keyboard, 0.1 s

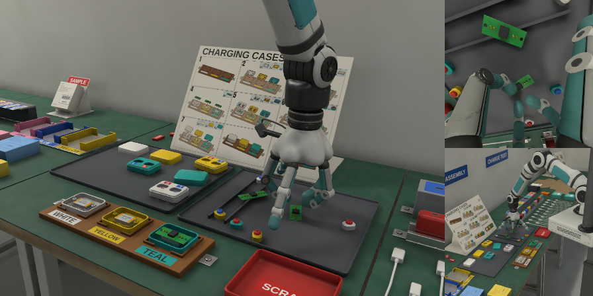R 145 342 640, 0 100 0, 98 0 -19, 22, tips 0 -19 133, 113 -37 129, 11 15 133, -11 15 133, -113 -37 129. Base. Camera 370, 1 35 94, 100 -2 0

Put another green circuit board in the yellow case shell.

> f5
